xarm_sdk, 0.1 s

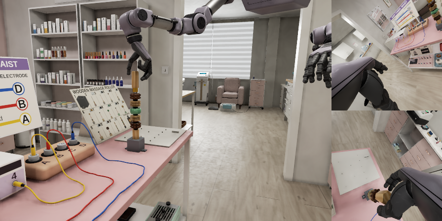R 585 -303 1103, 33 -18 -93, -81 44 -38, 48, tips 15 15 124, 23 78 125, 5 78 125, -11 40 66, -27 38 59. L 292 316 1098, 20 14 -97, -97 19 -17, 96, tips 15 12 123, 26 -105 124, 5 -106 125, -16 -106 122, -40 -102 103. Base. Camera 1165 587 1141, -63 -75 -18, -77 64 1
right.set_servo_cartesian([585.3, -303.4, 1103.1, -157.9, -0.2, -118.8])
right.set_gripper_position(424)
right.move_thumb(15.2, 15.2, 124.5)
right.move_index(23.3, 78.2, 125.4)
right.move_middle(5.0, 78.0, 125.4)
right.move_ring(-11.3, 40.2, 65.8)
right.move_little(-27.1, 38.0, 59.1)
left.set_servo_cartesian([292.2, 315.8, 1097.7, -169.8, 10.3, -99.6])
left.set_gripper_position(850)
left.move_thumb(15.0, 12.0, 123.1)
left.move_index(25.9, -105.4, 124.4)
left.move_middle(5.0, -106.2, 125.3)
left.move_ring(-16.1, -106.3, 121.7)
left.move_little(-39.7, -102.0, 103.2)
base.move(0.0, 0.0, 0.0)

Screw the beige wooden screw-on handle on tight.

right.set_servo_cartesian([587.0, -303.8, 1104.6, -157.9, -0.2, -120.0])
right.set_gripper_position(339)
right.move_thumb(15.3, 20.3, 124.5)
right.move_index(23.3, 73.2, 125.4)
right.move_middle(5.0, 72.8, 125.4)
right.move_ring(-11.5, 40.1, 65.9)
right.move_little(-27.4, 37.9, 59.2)
left.set_servo_cartesian([292.0, 315.8, 1097.9, -169.8, 10.2, -99.6])
base.move(0.2, -0.1, 0.0)
